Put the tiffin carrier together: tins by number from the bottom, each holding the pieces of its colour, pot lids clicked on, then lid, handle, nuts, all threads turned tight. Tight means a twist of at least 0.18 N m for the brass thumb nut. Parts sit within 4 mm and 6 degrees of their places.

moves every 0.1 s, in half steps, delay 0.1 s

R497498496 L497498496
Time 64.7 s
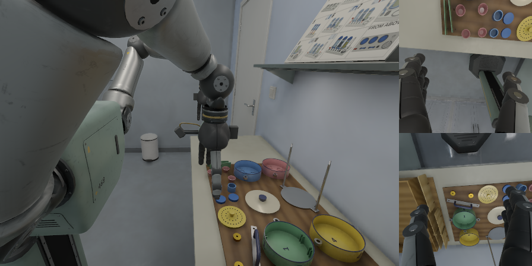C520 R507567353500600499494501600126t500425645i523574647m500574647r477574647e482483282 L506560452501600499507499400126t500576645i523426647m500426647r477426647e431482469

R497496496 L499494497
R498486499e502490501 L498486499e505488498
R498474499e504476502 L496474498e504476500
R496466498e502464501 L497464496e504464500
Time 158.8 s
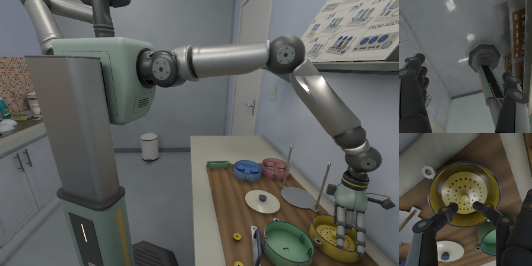C520 R611616359498600495458494409024t500478645i523600632m500520647r477603629e554491382 L364515546501600500594500466126t500576645i523426647m500426647r477426647e317437485

R474476530500506500500t500490500i500504497m500510500
R457496552500510500500t500488500m500512500r500503497e492464498
R445502571500514500500t500488500m500512500
R438500581502518501500t500487499i500501499m500512499r500504496
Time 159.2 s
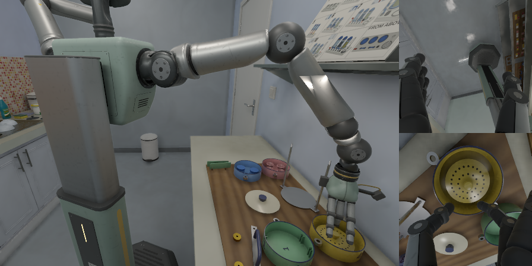C520 R606613365498600495454494411042t500470645i523601630m500530647r477599632e553484383 L364515546501600500594500466126t500576645i523426647m500426647r477426647e317437485

R436500585502520501500t500487499m500512499r500504496
R438500586500522500500t500487500m500512500
R438500586500524500500t500487500m500512500
R437498587503524499500t500487500m500512500
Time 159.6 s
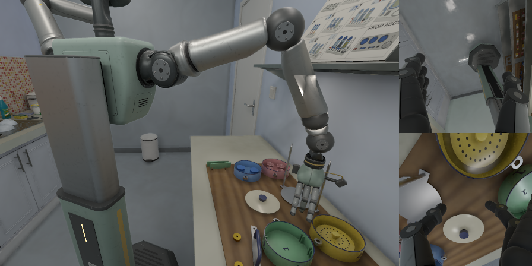C520 R591614386497600496439495421074t500454645i523602629m500546647r477600632e550476383 L364515546501600500594500466126t500576645i523426647m500426647r477426647e317437485

R436498587503524499500t500487500m500512500
R436498585502522501500t500487500m500512500
R436500585502522501500t500487500m500512500
R436500587500524500500t500490500m500511499
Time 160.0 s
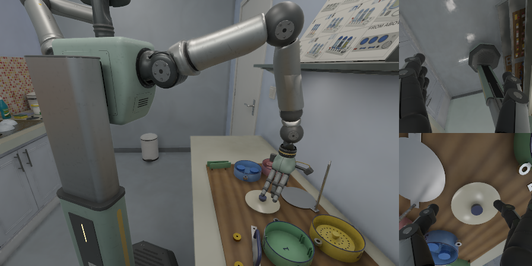C520 R577614405497600497426496433103t500440645i523602629m500560647r477600632e550475383 L364515546501600500594500466126t500576645i523426647m500426647r477426647e317437485

R437498587501524498500t500489500m500511500
R438498586503524499500t500490500m500509500
R438500586502524501500m500505500
R437500587500524500500
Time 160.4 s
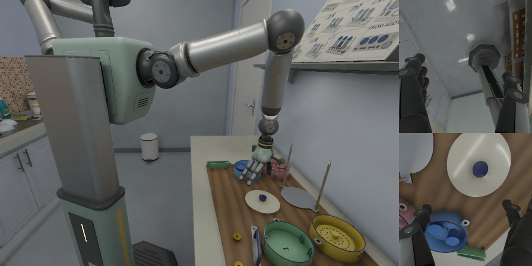C520 R565614422498600498416497446126t500428645i523602629m500573647r477600632e551479383 L364515546501600500594500466126t500576645i523426647m500426647r477426647e317437485

R437500587501524498500
R436500587501524498500
R436500585500524500500
R437498587502524501500
